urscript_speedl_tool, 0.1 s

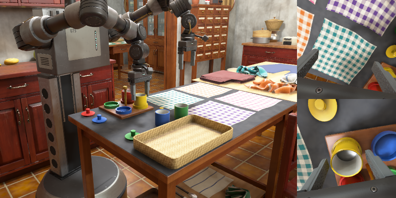R -41 346 1145, 0 100 0, -70 0 -71, 75. L 189 222 1254, 0 100 0, -59 0 -80, 110. Base. Camera 418, 0 30 95, 100 1 0

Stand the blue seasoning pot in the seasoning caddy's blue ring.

speedl(in_tool([0.032, 0.008, -0.134, 0.00, -0.01, 0.04]), a=5) # right
rq_move(80) # right
speedl(in_tool([0.000, 0.000, 0.000, 0.00, 0.00, 0.00]), a=5) # left
rq_move(0) # left
set_base([0.000, 0.000, 0.00])
